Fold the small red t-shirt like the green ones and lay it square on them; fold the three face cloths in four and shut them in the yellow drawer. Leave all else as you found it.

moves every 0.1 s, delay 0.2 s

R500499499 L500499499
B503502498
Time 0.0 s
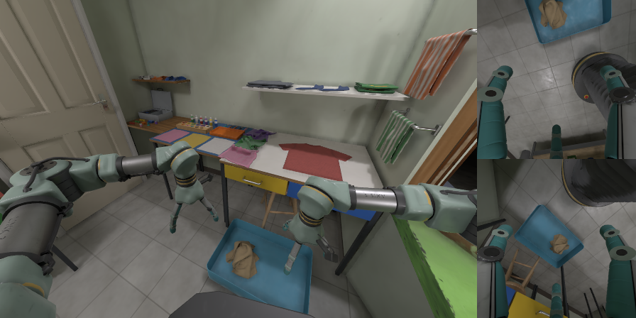C531 R548627323500600500402500520142t500418647i571541647m429541647e610554293 L459615348500600500598500480142t500582647i571459647m429459647e395556318 E512531

B511508493
L500499500 B522516485
B532524478
B541529472
B548534468
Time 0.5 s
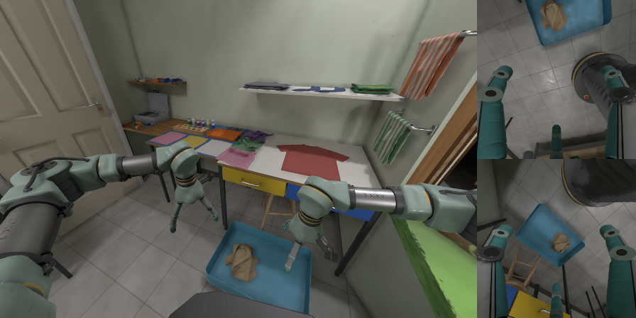C531 R548627325500600500402500520142t500418647i571541647m429541647e610555294 L459615349500600500598500480142t500582647i571459647m429459647e395556317 E512531

B552536466
B552537465
B550535467
B545532469
B539527474
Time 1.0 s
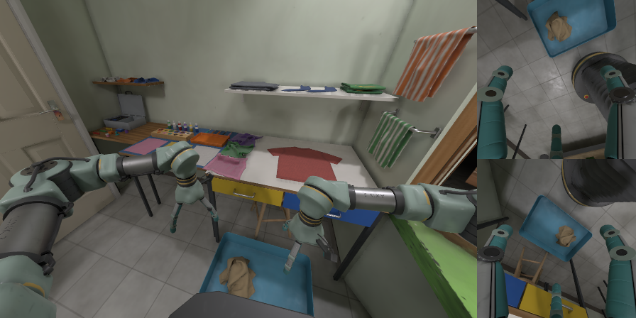C531 R548627323500600500402500520142t500418647i571541647m429541647e611554291 L459615348500600500598500480142t500582647i571459647m429459647e396556313 E512531

R502498497 B530521480
B519513487
B508506494
hold
hold
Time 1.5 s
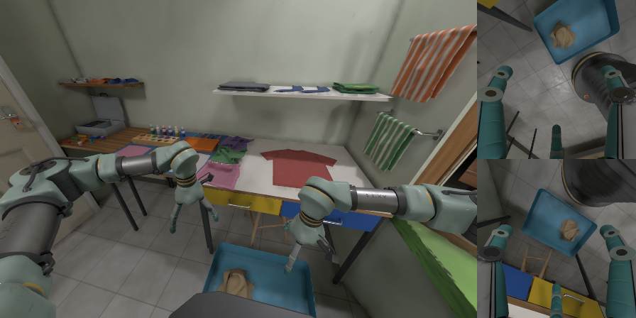C531 R549627322500600499402500520142t500418647i571541647m429541647e611554290 L460615347500600499598500480142t500582647i571459647m429459647e396556315 E512531

hold
hold
hold
hold
hold
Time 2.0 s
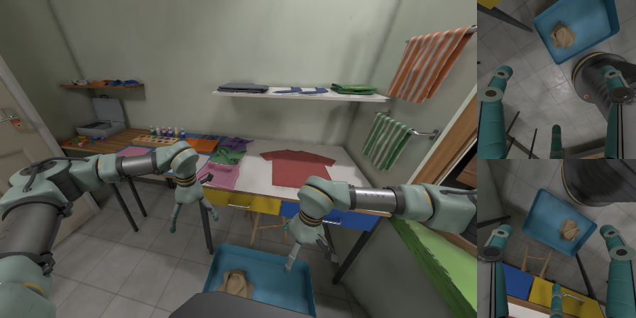C531 R548627324500600500402500520142t500418647i571541647m429541647e610554293 L459615348500600500598500480142t500582647i571459647m429459647e395556318 E512531

hold
R501500499 L500499499
R500503499e499505501 L500503499e502505501
R500509499e499511501 L500509499e503510501
R500514499e499516501 L501514499e502516501
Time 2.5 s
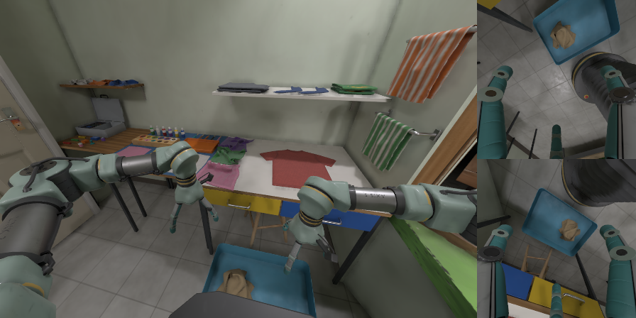C531 R548627323500600500402500520142t500418647i571541647m429541647e610554293 L459615348500600500598500480142t500582647i571459647m429459647e395556318 E512531

R500519499e499521501 L501519499e502521502
R501523499e499523501 L501523499e502523502
R500523499e499524501 L500523499e501523502
R500523499e499524501 L500522499e501523502
R500521499e499524501 L500520499e501523502
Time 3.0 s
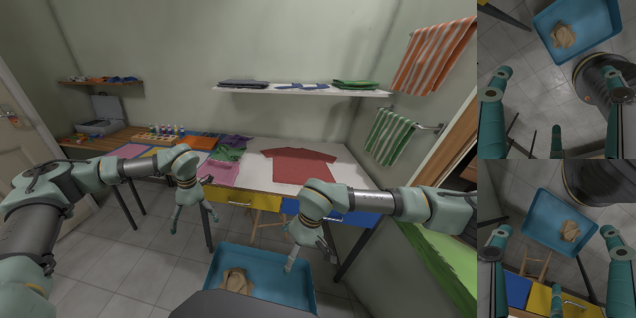C531 R548629323500600500402500520142t500418647i571541647m429541647e610556293 L459617348500600500598500480142t500582647i571459647m429459647e396557318 E512531

R501521499e499524500 L500521499e502523501
R501523499e500526500 L500523499e502525501
R500525499e499527501 L501525499e501527502
R500525499e499527501 L501525499e502528502
R500523499e499525501 L501523499e501526502
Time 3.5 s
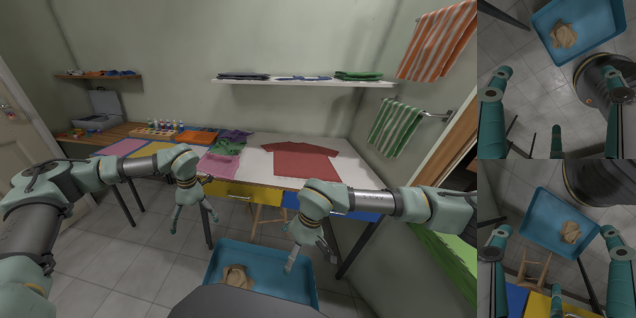C531 R548629323500600500402500520142t500418647i571541647m429541647e610554293 L459617348500600500598500480142t500582647i571459647m429459647e395555318 E512531

R500522499e499524500 L500521499e502524501
R500525499e499526501 L500524499e501526501
R500525499e499527501 L500524499e502526502
R501523499e499526500 L500524499e502525501
R501523499e500526500 L500523499e502525501
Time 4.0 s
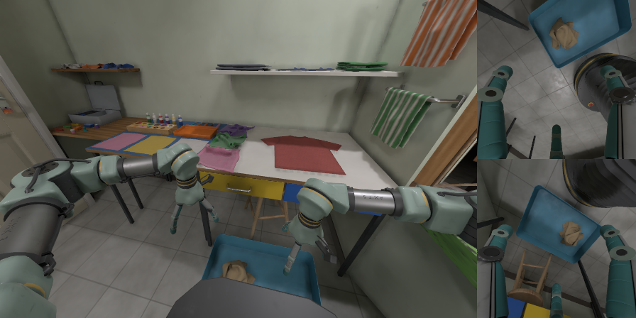C531 R548629323500600500402500520142t500418647i571541647m429541647e610554293 L459617348500600500598500480142t500582647i571459647m429459647e396556318 E512531

R501525499e500527500 L500525499e502527501
R500526499e499528501 L500525499e502528501
R500522500e499524501 L501521499e501525502
R500522499e499524501 L501521499e501524502
R500522499e499524501 L501522499e501524502
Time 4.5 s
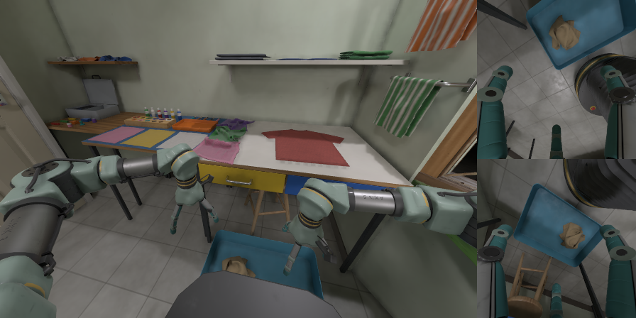C531 R548629323500600500402500520142t500418647i571541647m429541647e610555293 L459617348500600500598500480142t500582647i571459647m429459647e396556318 E512531

R500523499e499525501 L500523499e501525502
R500521500e499524500 L500522499e501524501
R500523499e499526500 L500523499e501525501
R500523499e500526500 L500523499e501525501
R500521499e500524500 L500520499e502524501
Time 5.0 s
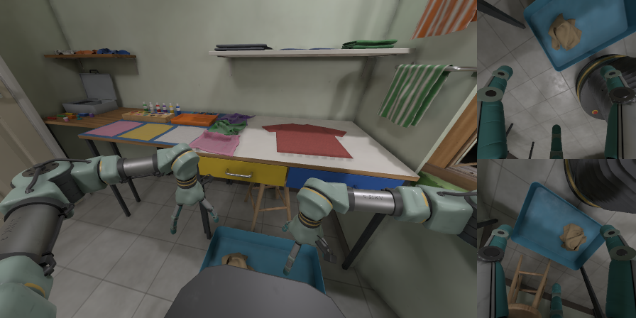C531 R548629324500600500402500520142t500418647i571541647m429541647e610554293 L459617348500600500598500480142t500582647i571459647m429459647e396556318 E512531

R501515499e500519500 L500515499e502520501
R501510499e500514500 L500510499e502514501
hold
hold
hold
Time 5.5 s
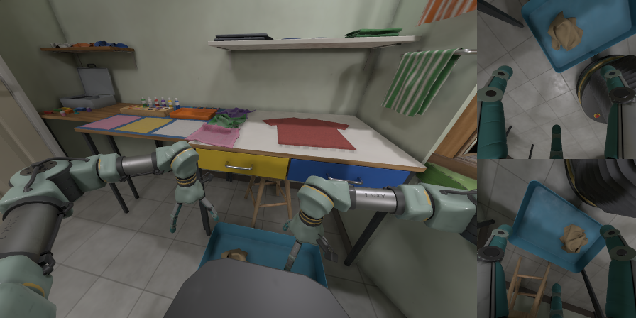C531 R548627324500600500402500520142t500418647i571541647m429541647e610554293 L459615348500600500598500480142t500582647i571459647m429459647e396556318 E512531

hold
R500500499
hold
R500500499t500502500i498499500m502499500 L501500499t500497500i498501500m502501500
R501506497500497500500t500511500i491495500m509495500 L501507497500497500500t500489500i490506500m510506500
R503514495500493500500t500512500i490494500m510494500 L501516495500493500500t500488500i490506500m510506500
R506526492500488500500t500511500i491495500m509495500 L501529491500488500500t500490500i490506500m510506500
R508534489500483500500t500507499i491495499m509495499 L502538488500484500500t500493500i491505500m509505500
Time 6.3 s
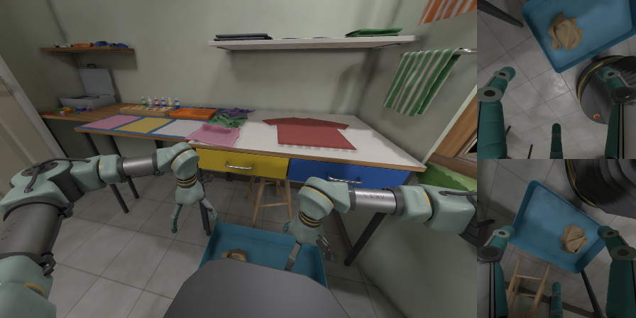C531 R549629323500600500402500518135t500425647i565538647m435538647e610555293 L459617348500600500598500482134t500575647i565462647m435462647e396557318 E512531

R509540487500481500500t500506500i491495500m509495500 L502544486500481500500t500494500i490506500m510506500
R509541487500480500500t500505500i491495500m509495500 L502545486500480500500t500495500i490506500m510506500
R509541487500481500500t500506500i490494500m510494500 L502546486500480500500t500494500i490505500m509505500
R509541487500481500500t500507500i490494500m510494500 L502546486501481500500t500493500i490506500m510506500
R509541487501481500500t500508500i490494500m510494500 L502546486501481500500t500492500i490506500m510506500
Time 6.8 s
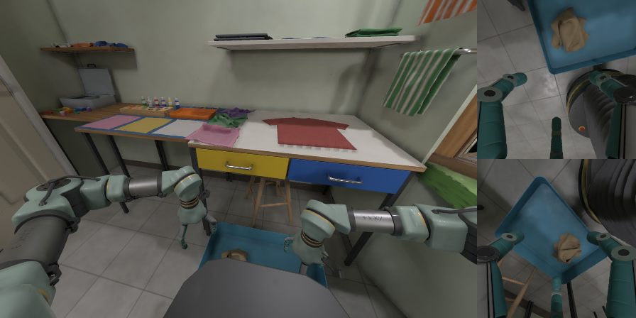C531 R552645318500600499400500491106t500436647i552530647m448530647e612563291 L460635342500600499600500509104t500564647i551471647m449471647e395568317 E512531

R509541488501480500500t500508500i490494500m510494500e502520495 L502546486501481500500t500492500i490506500m510506500
R509540487500480501500t500508500i490494500m510494500e501519495 L502546486500480500500t500492500i490506500m510506500
R509540487500480500500t500508500i496498500m504498500e500518496 L501546486500480500500t500491500i496502500m504502500
R509541487500481500500t500508500i495497500m505497500 L501545486500480500500t500492500i496502500m504502500
R509541487501481500500t500511500 L501546486500481500500t500489500
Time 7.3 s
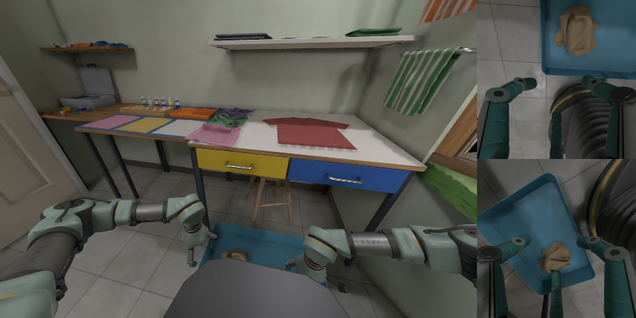C531 R556662314500600500407500464079t500447647i539522647m461522647e614573288 L461655337500600500593500536078t500553647i538478647m462478647e396582314 E512531

R509541487500480500500t500504500i492496499m508496499 L502546486500481500500t500496499i492505498m508505498
R509540487500480500500i499499500m501499500 L502546486501481500500t500498500i499501500m502501500
R508541488500480500500t500503499i497498499m503498499 L502545486501480500500t500497499i497502499m504502499
R509541488501481500500t500504500i502501500m498501500e494521496 L501546486501480500500t500487498i489506497m511506497
R509540488501481500500 L502545486500481500500t500499500i501499500m499499500
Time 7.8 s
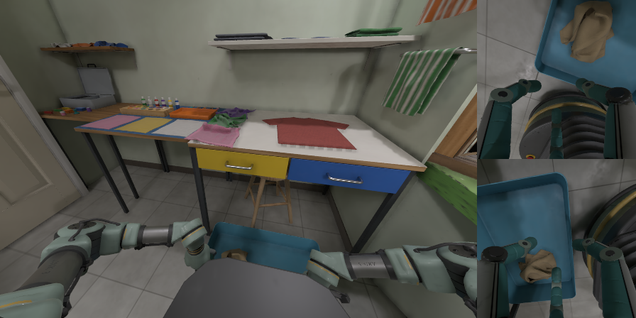C531 R560684307500600499425500434062t500456647i532518647m468518647e613582286 L461679330500600500576500565061t500543647i532482646m468482646e398597309 E512531

R509540487500481500500 L502546486500481500500t500500501i504498501m496498501
R508540487500480500500 L502546486500481500500t500504501
R508541488500480500500 L501546487501480500500
R509540487501481500500 L501545486501480500500m498499500
R509540487501481500500e492528488 L502545486501481500500
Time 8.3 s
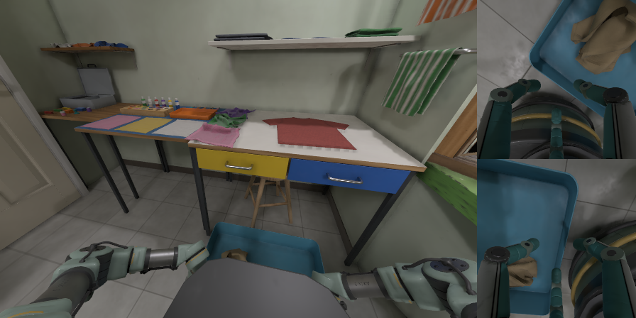C531 R564701302500600499446500416061t500461647i533519646m467519646e610593284 L462698325500600499555501584060t500539647i532482646m468482646e403611301 E512531

R508537488500482500500 L502542487501482500500
R507532490500484500500 L502536489500484500500
R505524493500488500500 L501527492500488500500
R504517494501492500500 L500519494500492500500
R502509497501495500500e498509495 L500511496501495500500
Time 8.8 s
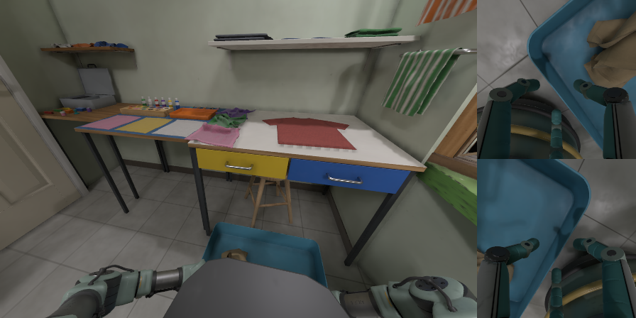C531 R568721297500600499474500403062t500461647i533519646m467519646e606604280 L463720319500600499526501597062t500539647i534481647m466481647e409624292 E512531

hold
hold
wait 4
L500497500
R500498499
hold
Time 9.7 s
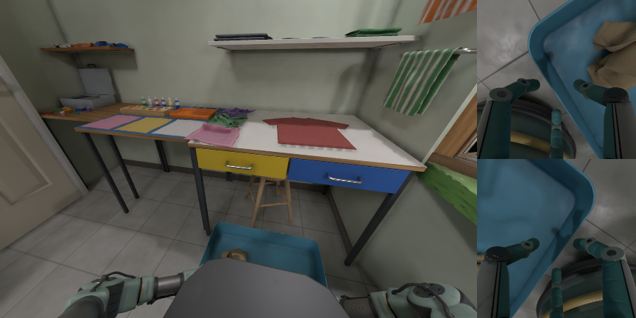C531 R569724296500600500480500402062t500461647i533519646m467519646e605607278 L463724318500600500520500598062t500539647i534481647m466481647e411627289 E512531

hold
hold
R499504497t500507500i494497500m506497500 L499504497t500493500i494503500m506503500
R498510494t500512500i490494500m510494500 L499510494t500488500i489506500m510506500
R497519491t500509500i493496500m507496500 L498519491m510506500
R498524492t500507498i491495498m509495498 L499524493t500494499i492505498m508505498
